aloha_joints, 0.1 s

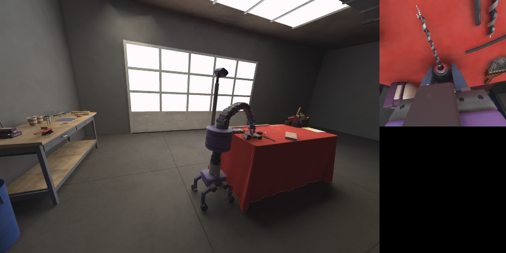R joints -13 22 -2 15 -24 23 -51, 615 40 27, -9 -45 -89, 98 -19 0, 43. Torso joints 172. Base. Camera -897 -1332 624, 33 90 -28, 94 -33 5
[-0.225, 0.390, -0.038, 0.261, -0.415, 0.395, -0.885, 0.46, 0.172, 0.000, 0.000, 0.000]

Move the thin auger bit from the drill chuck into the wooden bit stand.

[-0.222, 0.391, -0.039, 0.258, -0.419, 0.398, -0.876, 0.35, 0.172, 0.000, 0.000, 0.000]
